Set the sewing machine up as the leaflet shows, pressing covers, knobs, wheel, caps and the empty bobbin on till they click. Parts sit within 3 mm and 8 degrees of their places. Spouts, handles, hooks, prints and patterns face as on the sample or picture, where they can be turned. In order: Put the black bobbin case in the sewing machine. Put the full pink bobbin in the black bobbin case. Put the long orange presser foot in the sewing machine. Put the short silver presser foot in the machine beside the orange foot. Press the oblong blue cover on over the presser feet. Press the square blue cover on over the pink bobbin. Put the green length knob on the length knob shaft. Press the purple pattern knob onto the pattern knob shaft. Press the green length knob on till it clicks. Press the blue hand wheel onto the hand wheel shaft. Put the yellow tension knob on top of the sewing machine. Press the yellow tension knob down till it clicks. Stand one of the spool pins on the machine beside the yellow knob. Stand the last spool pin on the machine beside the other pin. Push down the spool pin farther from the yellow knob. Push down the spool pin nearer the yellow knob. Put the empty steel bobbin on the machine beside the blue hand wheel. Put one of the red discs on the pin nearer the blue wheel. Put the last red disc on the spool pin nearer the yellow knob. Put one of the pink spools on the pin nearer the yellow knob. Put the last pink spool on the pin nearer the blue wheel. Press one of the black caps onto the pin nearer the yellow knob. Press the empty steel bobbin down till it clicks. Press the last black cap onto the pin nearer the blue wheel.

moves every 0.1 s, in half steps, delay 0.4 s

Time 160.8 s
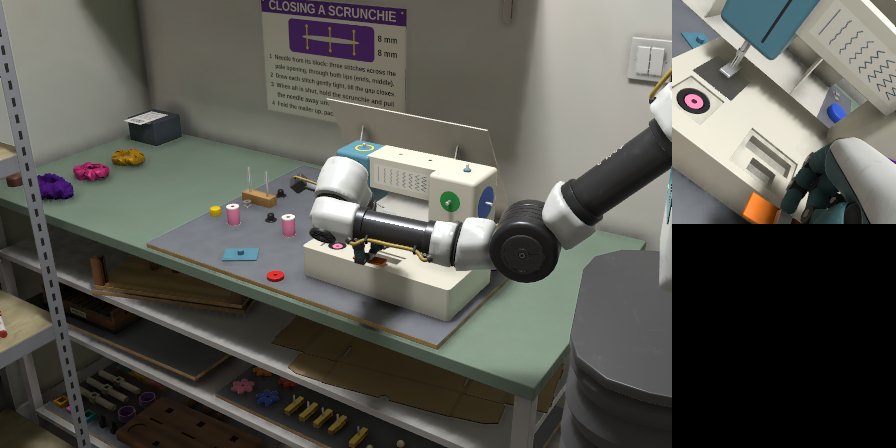C525 R512660560503600502555497583003t518532606i518558608m506543572r490541564l479539558e565620496

hold
hold
hold
hold
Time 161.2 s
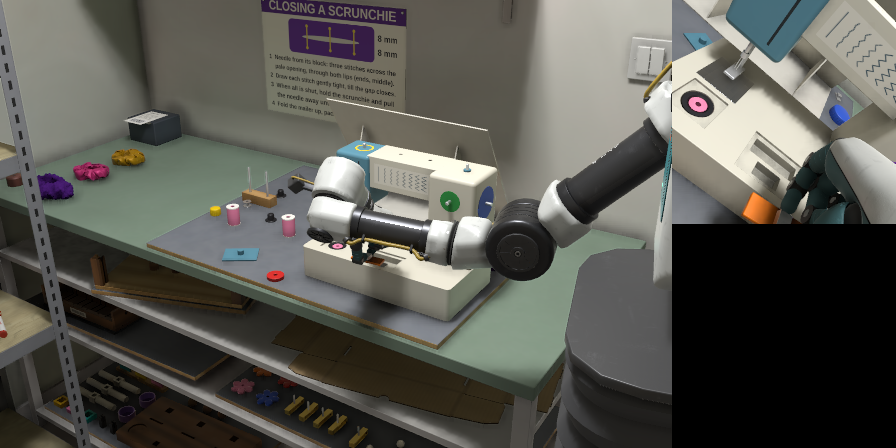C525 R511660561503600502555497583003t518532606i518558608m506543572r490541564l479539558e564620496

hold
hold
hold
hold
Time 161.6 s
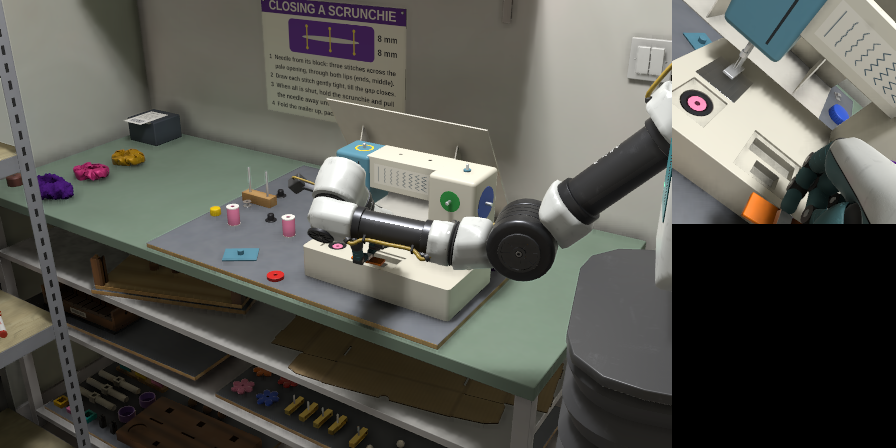C525 R511660561503600502555497583003t518532606i518558608m506543572r490541564l479539558e564620496

R504496502
R512498517499502502500
R524500538498504504500
R536504565496508505500
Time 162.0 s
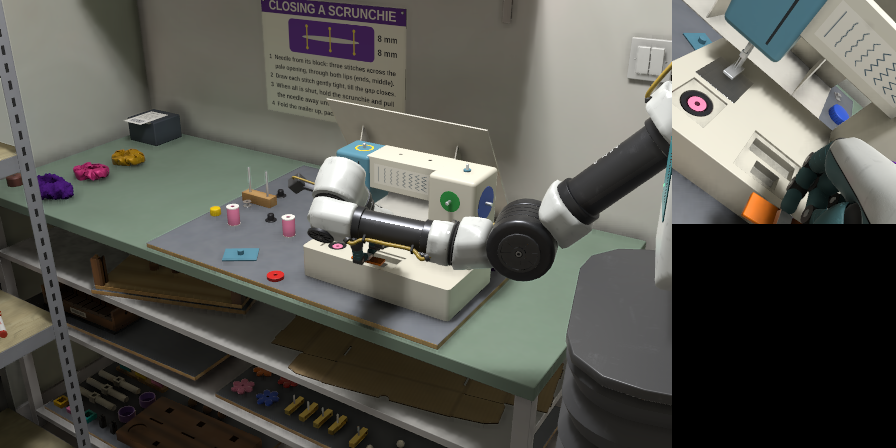C525 R512660561503600502555497583003t518532606i518558608m506543572r490541564l479539558e564620496

R540506580496508505500
R536504579496508505500
R526500558496506505500
R514498531
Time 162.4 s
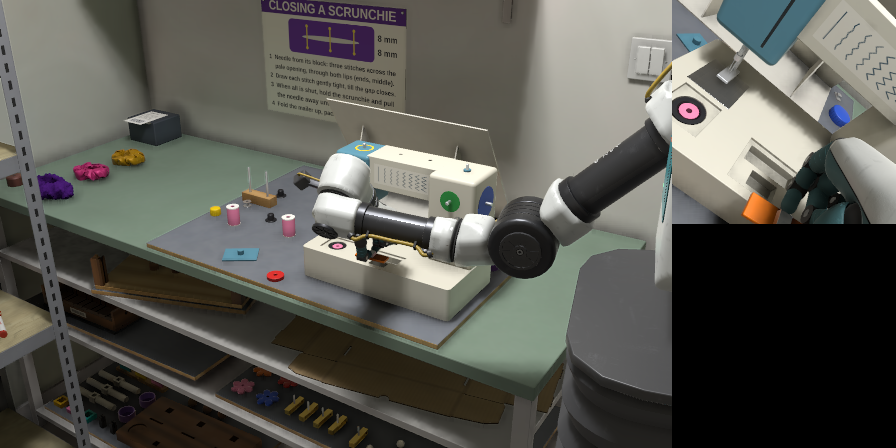C525 R514661565502600501557498582003t518532606i518558608m506543572r490541564l479539558e566620499

hold
R501496498
hold
hold
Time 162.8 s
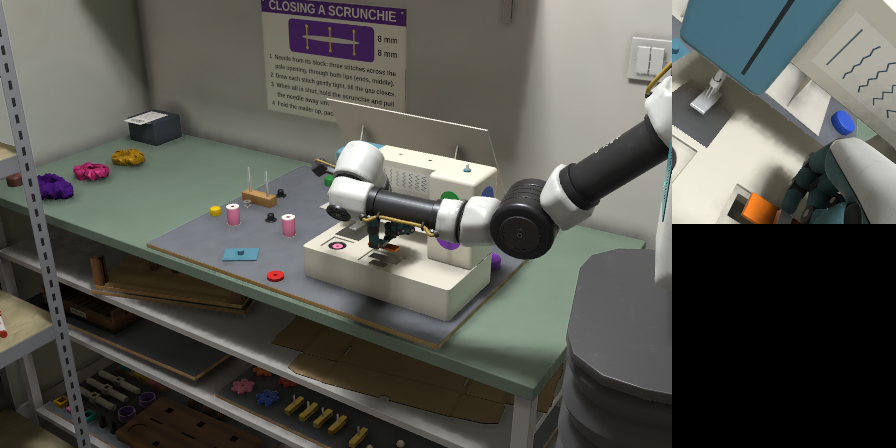C525 R520662579499600498561503579003t518532606i518558608m506543572r490541564l479539558e568617509

hold
R503508499
R504520497
R504528497
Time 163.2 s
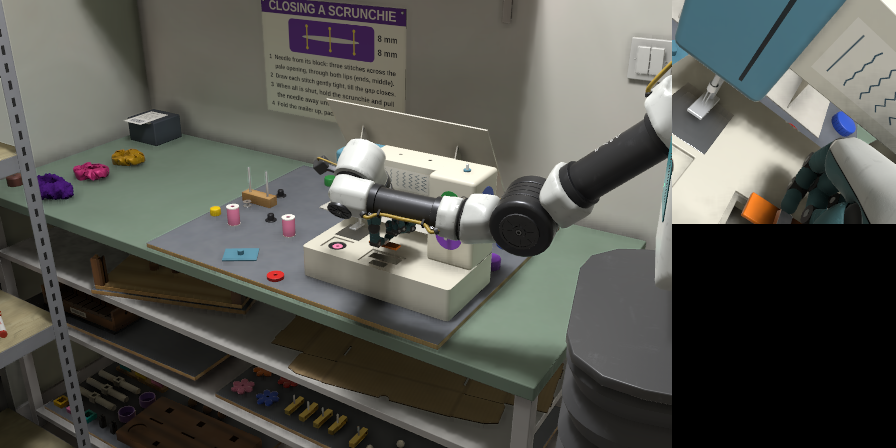C525 R520662580499600498561503579003t518532606i518558608m506543572r490541564l479539558e569617510

R502526496
R501518498
R502512496i500499500
R502504496
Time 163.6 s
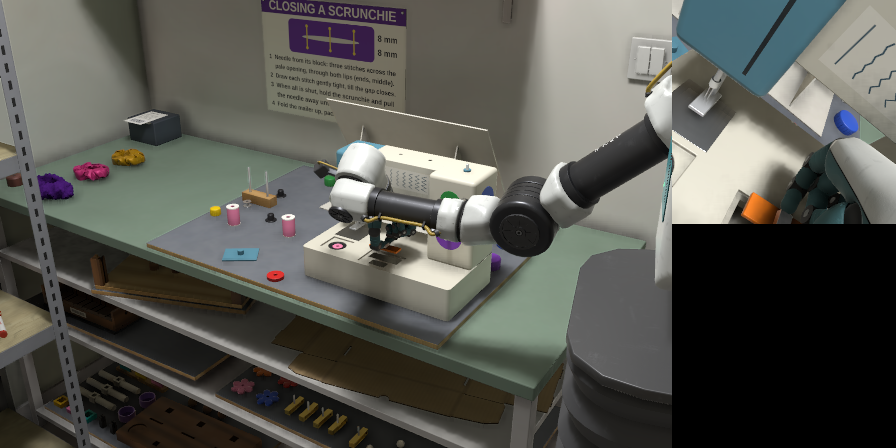C525 R520665580499600498561503579003t518532606i518558608m506543572r490541564l479539558e569617510

R502500496t500499500i500501500
Rt500496501i500503500
R501496498t500495500i500505499
Rt500497500i499506500
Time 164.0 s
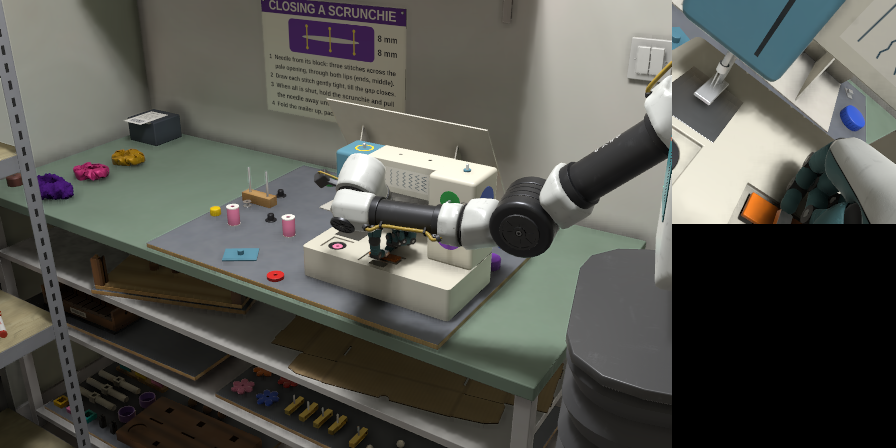C525 R520669580499600498561503579003t518532606i518558608m506543572r490541564l479539558e569617509

Rt500500499i499504500m500500501r500500501l500500501
Rt500501500m500500502r500500502
hold
Rr500499501l500500501
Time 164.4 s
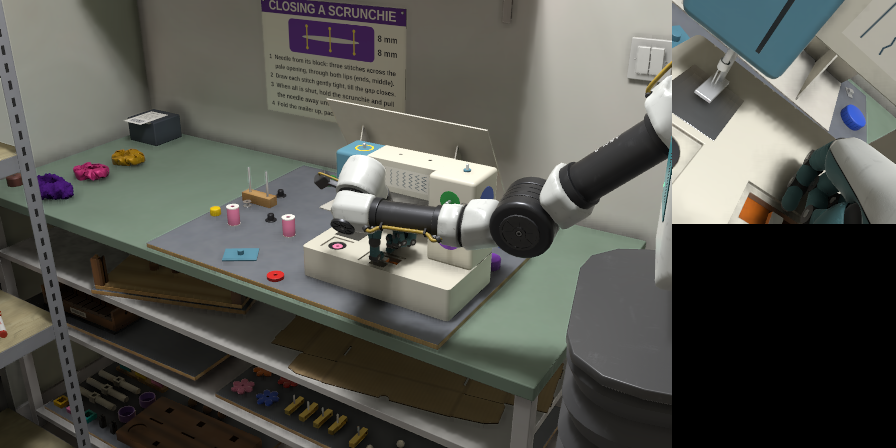C525 R520670580499600498561503579010t518528607i518562608m506543572r490541564l479539558e569617509

Rm500500501
hold
hold
hold
